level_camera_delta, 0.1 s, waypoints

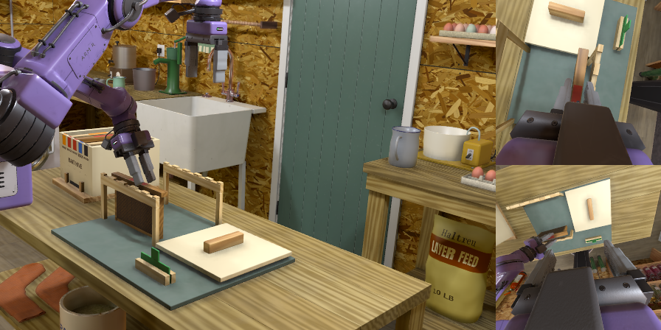R -92 162 1375, 0 100 0, 67 0 -75, 94. L -242 445 1445, 39 84 -37, -69 0 -72, 27. Base. Camera 1464, 1 26 96, 100 -5 0

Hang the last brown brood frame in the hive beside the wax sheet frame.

R500500501 L500508500500499500500 B500500500
